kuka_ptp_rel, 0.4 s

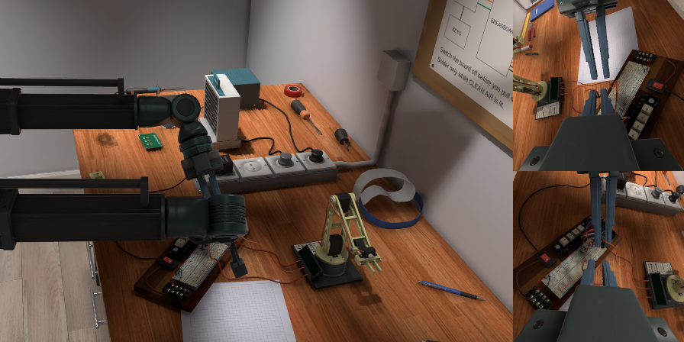R joints 12 200 205 43 -86 -102, 891 -180 852, 21 65 -73, 98 -10 19, 13. L joints -9 209 209 43 -74 -99, 899 -131 860, 16 -70 -70, -95 8 -30, 7. Torso joints 539. Camera 584 -1073 1619, 32 78 -54, 94 -32 9

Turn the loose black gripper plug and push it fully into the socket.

R: PTP_REL {A1 0.45, A2 -24.0, A3 -24.0, A4 -3.99, A5 6.33, A6 14.80}
L: PTP_REL {A1 -0.79, A2 -6.7, A3 -6.7, A4 -2.84, A5 4.00, A6 10.77}
L: GRIP(0.0)
